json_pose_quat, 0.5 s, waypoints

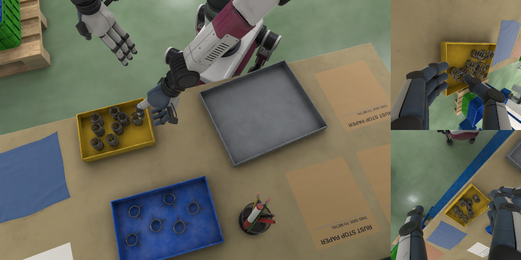R 578 -102 1072, 0 0 -100, 0 100 0, 126, tips 0 -75 145, 23 74 147, 0 74 147, -23 74 147. L 660 62 915, 40 -38 -83, 57 -60 56, 30, tips 0 25 145, 23 -23 147, 0 -23 147, -23 -22 147. Camera 924 419 1764, -32 -22 -92, -50 87 -4
{"right": {"position": [0.578, -0.102, 1.072], "rotation": [0.000, 0.000, 1.000, 0.000], "gripper": 0.126, "thumb": [0.000, -0.075, 0.145], "index": [0.023, 0.074, 0.147], "middle": [0.000, 0.074, 0.147], "ring": [-0.023, 0.074, 0.147]}, "left": {"position": [0.660, 0.062, 0.915], "rotation": [0.265, 0.887, 0.358, 0.120], "gripper": 0.030, "thumb": [0.000, 0.025, 0.145], "index": [0.023, -0.023, 0.147], "middle": [0.000, -0.023, 0.147], "ring": [-0.023, -0.022, 0.147]}}

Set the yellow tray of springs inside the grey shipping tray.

{"right": {"position": [0.578, -0.101, 1.072]}, "left": {"position": [0.660, 0.055, 0.915], "rotation": [0.271, 0.884, 0.363, 0.110], "gripper": 0.021, "thumb": [0.000, 0.018, 0.143], "index": [0.023, -0.020, 0.147], "middle": [0.000, -0.020, 0.147], "ring": [-0.023, -0.019, 0.147]}}
